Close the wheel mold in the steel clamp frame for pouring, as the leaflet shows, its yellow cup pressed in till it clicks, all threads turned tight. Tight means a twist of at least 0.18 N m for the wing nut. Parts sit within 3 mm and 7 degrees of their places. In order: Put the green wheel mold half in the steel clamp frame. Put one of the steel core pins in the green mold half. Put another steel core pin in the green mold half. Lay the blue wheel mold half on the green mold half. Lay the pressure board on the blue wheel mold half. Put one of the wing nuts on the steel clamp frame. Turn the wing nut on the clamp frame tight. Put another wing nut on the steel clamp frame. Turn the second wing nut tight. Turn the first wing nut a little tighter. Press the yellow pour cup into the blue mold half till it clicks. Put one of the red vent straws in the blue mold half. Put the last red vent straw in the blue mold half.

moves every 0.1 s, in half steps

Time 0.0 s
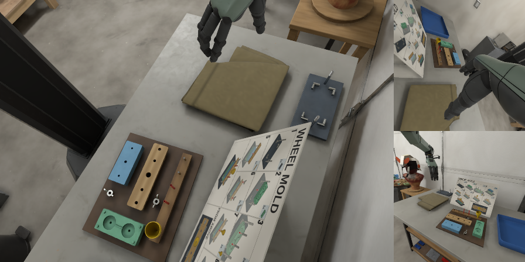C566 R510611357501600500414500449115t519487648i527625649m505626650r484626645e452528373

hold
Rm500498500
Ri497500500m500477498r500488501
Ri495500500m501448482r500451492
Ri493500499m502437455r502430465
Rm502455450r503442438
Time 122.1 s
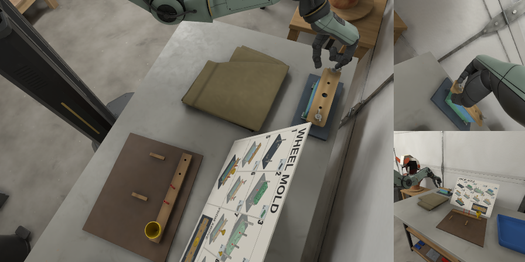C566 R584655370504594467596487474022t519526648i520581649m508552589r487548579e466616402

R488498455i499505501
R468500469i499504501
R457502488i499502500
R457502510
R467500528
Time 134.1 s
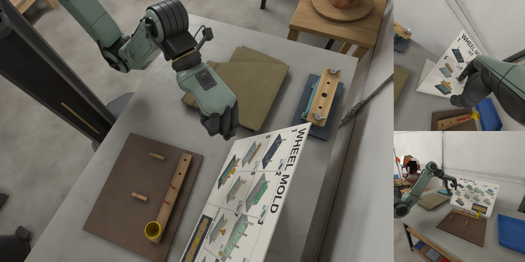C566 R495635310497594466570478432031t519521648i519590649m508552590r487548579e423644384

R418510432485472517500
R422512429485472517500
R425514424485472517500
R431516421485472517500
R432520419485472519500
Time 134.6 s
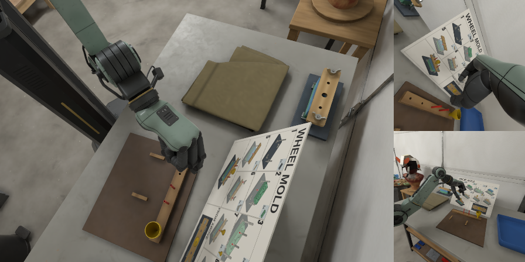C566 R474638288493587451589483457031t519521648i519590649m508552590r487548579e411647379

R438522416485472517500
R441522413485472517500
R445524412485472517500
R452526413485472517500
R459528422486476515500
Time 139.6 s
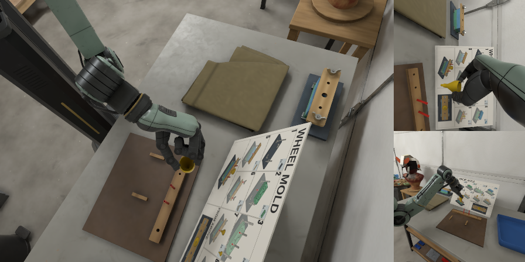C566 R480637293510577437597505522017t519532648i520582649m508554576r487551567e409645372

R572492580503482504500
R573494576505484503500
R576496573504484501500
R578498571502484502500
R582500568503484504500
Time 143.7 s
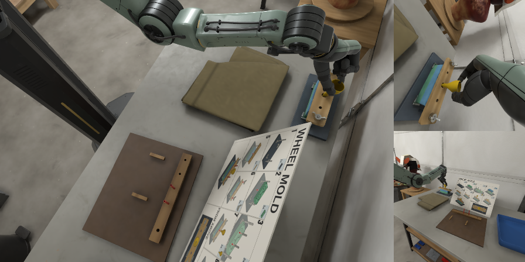C566 R580647347536583458567508574019t519531648i520583649m508554575r487551567e464610378

R491502504497500484500
R486502503497500482500
R486502503497500482500
R488504502497500484500
R490504502497500486500
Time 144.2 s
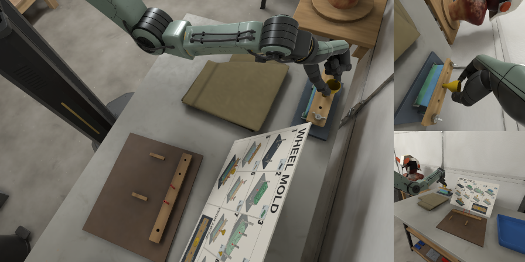C566 R577648348548576456568499574019t519531648i520583649m508554575r487551567e455622380

R494502501
hold
hold
hold
R498504500t503519495i503483496m500500501r500500501
R498512500t504530490i504472491
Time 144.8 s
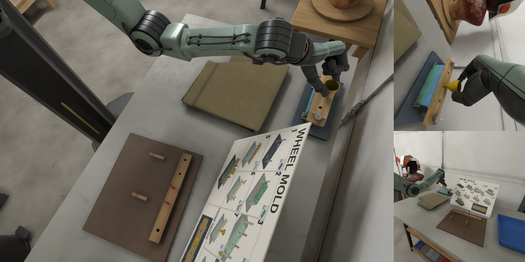C566 R576648348550574456567498574019t520531648i520583650m508554576r487551567e453624381

R500516500t505536487i506466488
R500514500t504537487i506465488
R498518502t504536487i505465487
R498524500
R500526500t507536487m500500499
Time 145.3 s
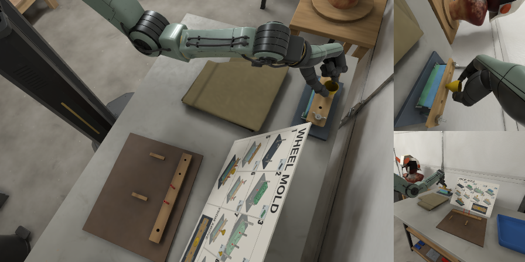C566 R576650348551574456568498574017t517532648i520583649m508554576r487551568e453625381

R500532500
hold
Rt506536487r500500499
hold
hold
R500522498
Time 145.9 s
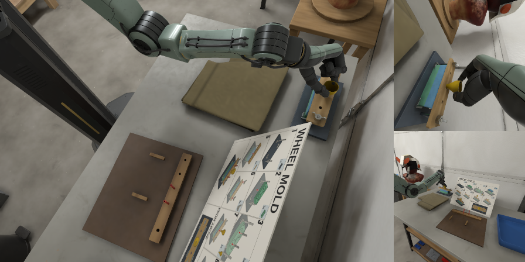C566 R576650348551573456568497574017t516532648i520583649m508554575r487551567e452625381

R500514498
R500506498
R500500498
R500494500
R500490500
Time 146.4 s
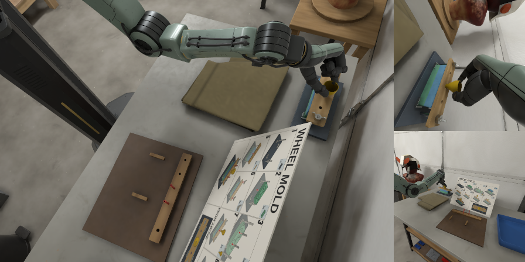C566 R576650348550574456567498574018t518532648i520583649m508554575r487551567e453625381

R500490500
hold
hold
R500492500
hold
Rt502536486
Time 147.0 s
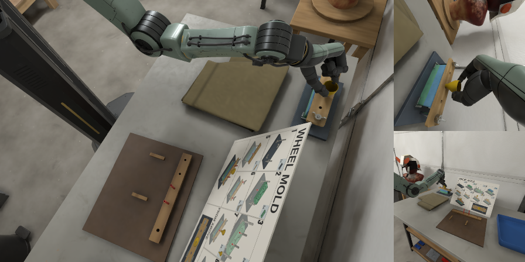C566 R576650348550575456567499574018t519532648i520582650m508554575r487551567e453624381

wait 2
R500496500t501519495i503482495
R500498500t500499500i500499500
R498500500i499500500
Ri499501500
Rt499500500
Ri500501500
Rt499496500i500504500m500500501r500500501
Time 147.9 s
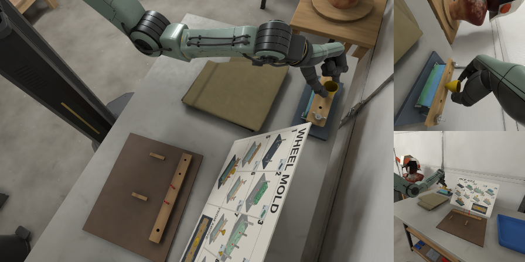C566 R576649348550574456567498574022t520529649i520585650m508554575r487551567e453624381

Rt500491500i500509500m500499506r500498506
Rt500493500i500507500m500499507r500497508
Ri500503500m500500507r500497508
Ri500499500m500500507r500499506
Ri500498500m500499506r500500504
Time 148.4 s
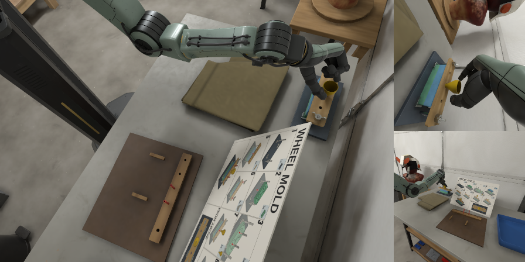C566 R576650348550574456567498574033t519521649i520592650m508553585r487548577e453624381

R500498500t500503500m500499505r500501503
R500484500t500507500i499496500
R498468500t500510500i500493500r500500501
R487466498t500511500i500490500
R472472493502502498500t500510500i501489500
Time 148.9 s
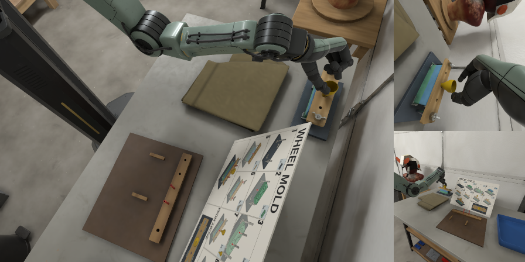C566 R575644348550574456567498574018t519531649i520585650m508552590r487548580e453624381

R445480486502506498500t500503500i501489500
R418488476502508498500t500503500i501495500
R403494471502508498500t500499500i500499500
R399498468502510500500t501509498i501492498m500500498r500500498
R398502464502510500500t500501500i500498500m500501500r500500499
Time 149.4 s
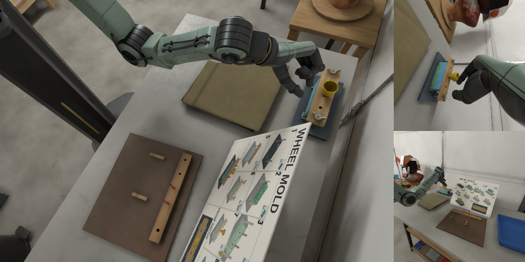C566 R553641341549574454572495569007t520537648i521574650m508552589r487548579e438636381

R401504459502510498500t500503499i500497499
R401504457502510500500t501513496i502488496m500500498r500500498
R400504455502510500500t500501500i500499500m500499500r500500501
R402506451502510500500t500507498i501494498m500500498r500500499
R406510450504510499500t499492503i499509503m500500502r500500502
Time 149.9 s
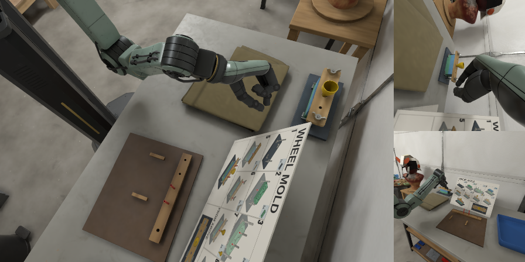C566 R525641329547573451578492562000t520545647i522567648m508552588r487548578e421645381

R407510446502510498500i499507502
R408510444502510498500
R410510441502510500500
R412510439502510500500t500499500
R411512437502510500500
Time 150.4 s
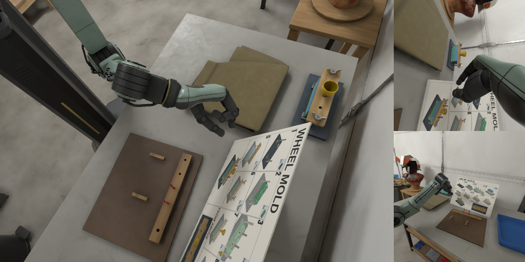C566 R500644314544573448583489555005t519539649i521574650m508552590r487548580e408649381

R414512432502510500500
R416514430502510498500
R418516430502510498500
R422518429502510500500
R426520430502510500500
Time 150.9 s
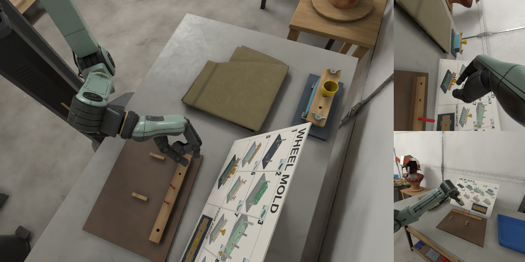C566 R477648295542573446587485547006t519538649i521574650m508552590r487548580e399649377

R438522438502510500500
R450520448500508500500
R465520464500506500500
R480520479
R492512491500502500500
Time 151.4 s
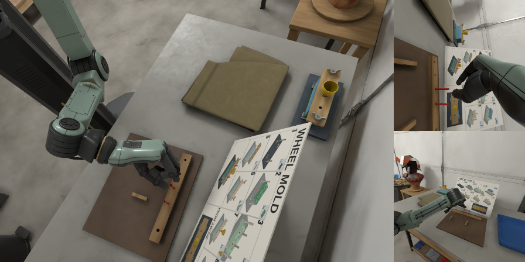C566 R465654283539574445589484542006t519538649i521574650m508552590r487548580e396648374

hold
hold
hold
hold
R498514500
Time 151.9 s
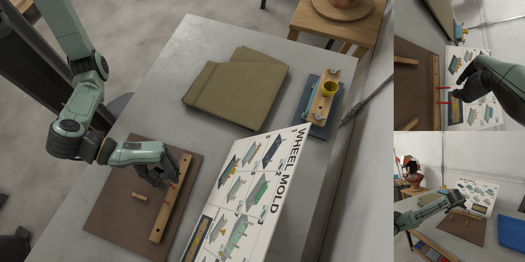C566 R464654282539573445589484542006t519538649i521574650m508552590r487548580e396648374

R498530500
R498536500
R498534500498502500500
R498528500
R500520500
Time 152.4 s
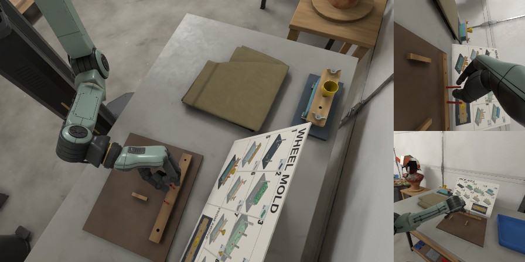C566 R464663282539573444590484541006t519538649i521574650m508552590r487548580e395649377

R500510500
hold
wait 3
Rt500505500i500497500
Rt500506500i500496500
Rt500506500i500495500
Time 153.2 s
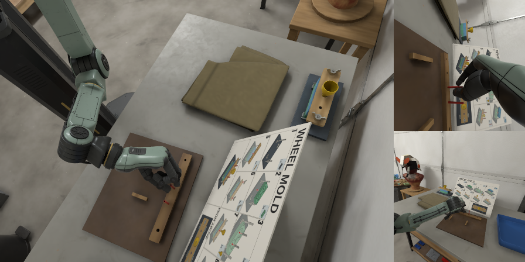C566 R464664282538573444590484541000t520543649i521571650m508552590r487548580e395649377

Rt500506500i501495500
Rt500505500i501495500
Rt500502500i500498500
Rt500504498i500496498m500500499r500500499
Rt501507497i501493497m500499496r500500496
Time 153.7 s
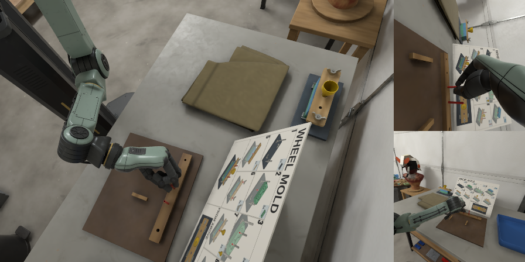C566 R464664282538573444590484541000t519546649i522568650m508552589r487548579e395649377

R500492500i501494498
R500478502t501507498i501493498m500500496r500500496
R503466508m500500496r500500497
R509458519502500502500m500500496r500500497
R523456538m500500496r500501497
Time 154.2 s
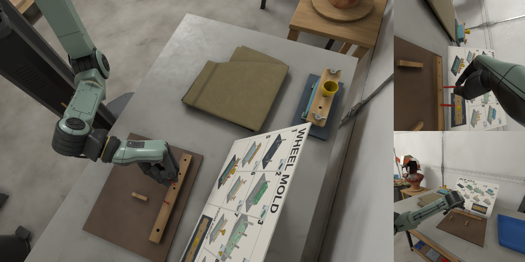C566 R465656285538574444590485541000t519546649i522567650m508552582r487549573e395649377

R540458562500500502500
R551464578501500504500m500501497r500501497
R556468583503498504500
R560474583
R563476578502500502500
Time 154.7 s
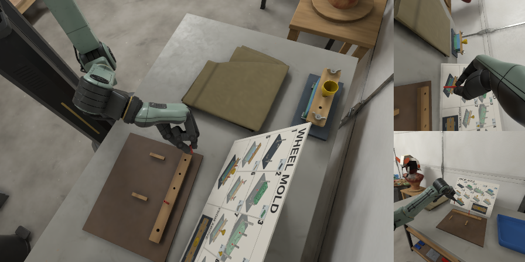C566 R480647307536576445590487541000t519546649i522567650m508553579r487550570e399651385

R565478578503500504500
R569480577
R572482574502498502500m500500499r500501499
R576482570502498502500
R579484567502498502500
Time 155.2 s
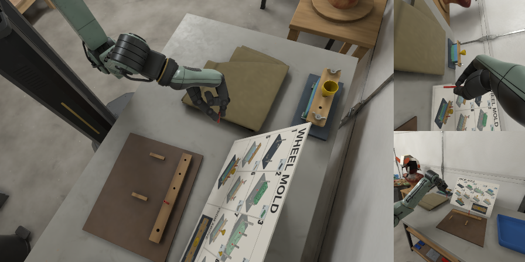C566 R500642327533578447591489541000t519546649i522567650m508553578r487551569e406651389

R583486564502500502500
R586486560502500502500
R587488555502498502500
R591490551502498502500
R592490548502498502500
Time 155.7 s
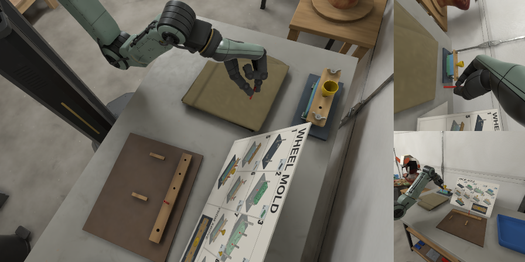C566 R525639343531580448591491540000t519546649i522567650m508553578r487551569e420647390

R595492544502498502500
R599494539502500502500
R599496533502500502500
R599498529502498502500
R600500524502498502500
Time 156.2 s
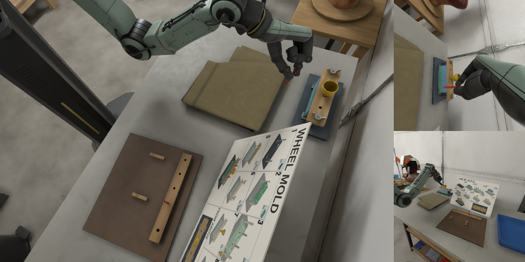C566 R552638353528582450591493540000t519546649i522567650m508553578r487551569e440638390

R604502522
R601506518502500502500
R598512513
R589518506502498500500
R572526503502498500500
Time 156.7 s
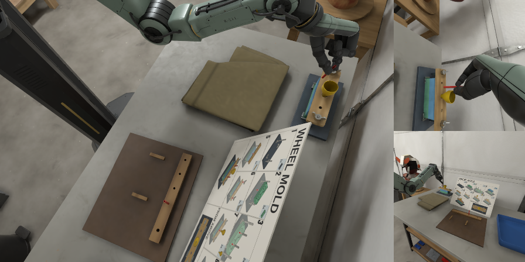C566 R578641357525584452591495540000t519546649i522567650m508553578r487551569e458622390

R551528501
R528528499
R510522498
R502514498
hold
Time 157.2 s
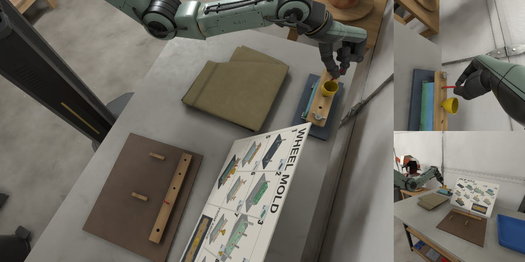C566 R584647357526584452591495540000t519546649i522567650m508553578r487551569e462618390

hold
hold
hold
R495502497
R491504498500500502500
R494504499
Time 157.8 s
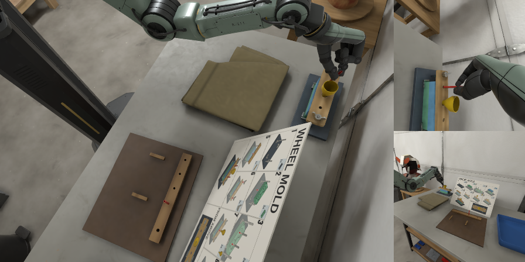C566 R583648357526584452591495540000t519546649i522567650m508553578r487551569e461619390

R498502498
R500504498
R502502498
R504500499498500498500
R502500500497500496500
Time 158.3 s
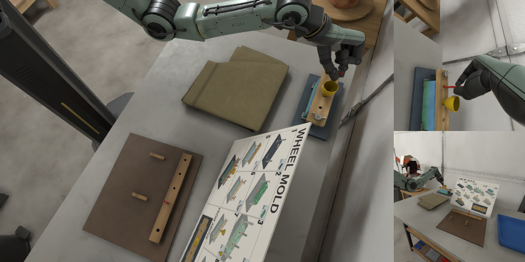C566 R583648356526583451591495540000t519546649i522567650m508553578r487551569e461619390

R496504503495500493500
R494504503494500489500t502507498i501494498
R490504502499500486500
R488504500505502485500
R489506498508502486500
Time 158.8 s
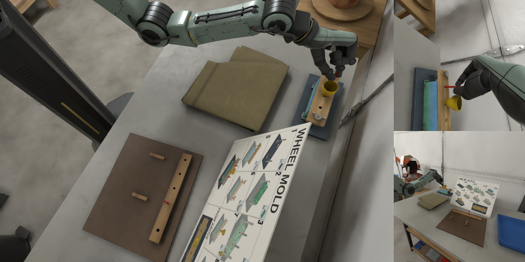C566 R582649357535580451591484539000t520546649i522567650m508553578r487551569e455625391

R493504497508502488500
R498504498
R500506500
hold
R498502502
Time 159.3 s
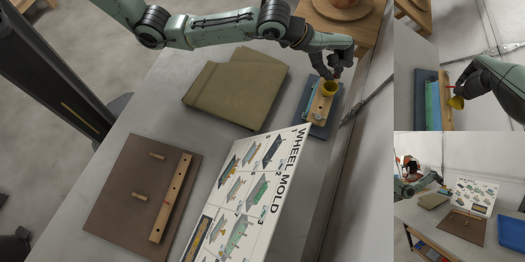C566 R581650357538580453590480538000t520546649i522567650m508553578r487551569e453628391

R498502502
R500502502498500500500
R500502500496500501500
R500500500496500499500
R500500502492500499500
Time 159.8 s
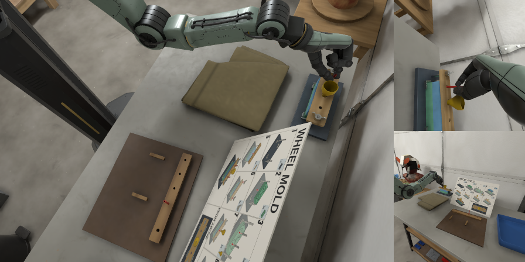C566 R581651357538578451590481539000t520546649i522567650m508553578r487551569e452628391

R499500504486498501500
R499502508486498501500
R499502508488500500500
hold
hold
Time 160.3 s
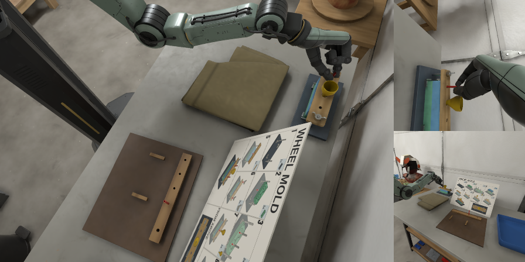C566 R581651358538573444590485541000t520546649i522567650m508553578r487551569e452630394

hold
R500502500
hold
R500502500
hold
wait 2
